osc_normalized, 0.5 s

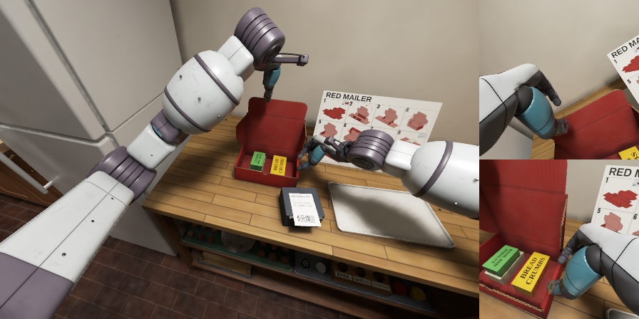R 684 -255 94, 12 47 -88, 97 -22 2, 26, tips 25 26 154, 22 90 154, 9 54 93. L 803 -122 319, 26 -7 -96, -93 26 -26, 19, tips 22 -30 153, 23 -85 155, 9 -54 93. Base. Head -2 44. Camera 191 -3 593, 71 -2 -70, -3 -100 0

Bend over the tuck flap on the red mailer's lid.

[0.007, 0.020, -0.037, -0.249, 0.063, -0.005, 0.54, -0.022, -0.003, -0.005, 0.000, 0.000, 0.000, 0.000, 0.000, 0.000, 0.004, 0.000, 0.000, 0.000, 0.000, 0.000, 0.68, 0.000, 0.000, 0.000, 0.000, 0.000, 0.000, 0.000, 0.000, 0.000, 0.000, 0.000, 0.000, 0.000, 0.000]
